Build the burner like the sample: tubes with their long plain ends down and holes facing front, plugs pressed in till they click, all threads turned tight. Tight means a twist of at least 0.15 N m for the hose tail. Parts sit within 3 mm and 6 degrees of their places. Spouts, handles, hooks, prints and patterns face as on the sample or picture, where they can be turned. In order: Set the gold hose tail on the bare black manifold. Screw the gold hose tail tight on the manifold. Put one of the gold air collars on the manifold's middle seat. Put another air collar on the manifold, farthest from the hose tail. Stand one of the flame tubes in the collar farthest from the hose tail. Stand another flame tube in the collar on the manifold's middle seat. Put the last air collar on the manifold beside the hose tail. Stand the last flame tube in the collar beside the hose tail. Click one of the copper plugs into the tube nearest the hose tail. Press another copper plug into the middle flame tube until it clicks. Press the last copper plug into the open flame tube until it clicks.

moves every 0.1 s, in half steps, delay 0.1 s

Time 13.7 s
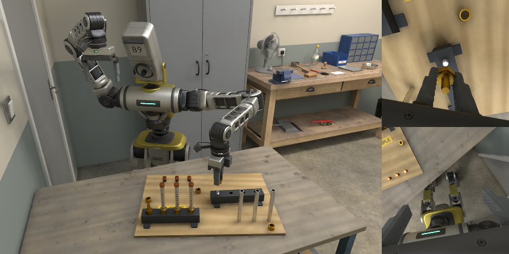C526 R411577518500600500401500514110e370550571 L523665474500600500544500590024e563603534

L498500499500500500500
L498502499
L497522501
L499542502
L499546502500498500500
L500536500
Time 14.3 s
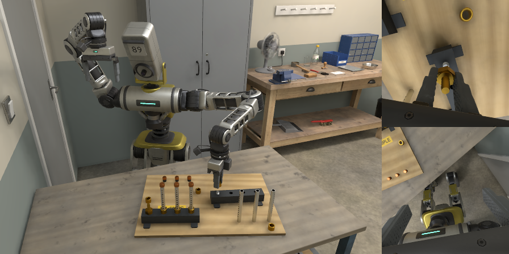C526 R410577518500600500401500514110e370550571 L523670474500600500544500590024e563604533

L500526500
L500518500
L500514500
L498512499
L498508499e501510498
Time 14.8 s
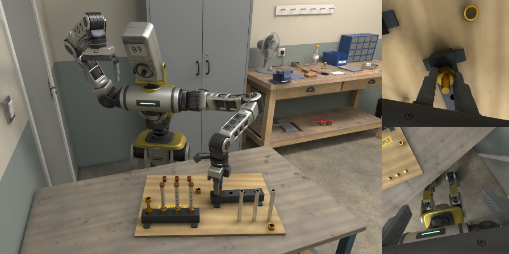C526 R411577518500600500401500514110e370550571 L523677474500600500543500590024e562607533

hold
hold
hold
L498504499500546500500
L498504499500594500500
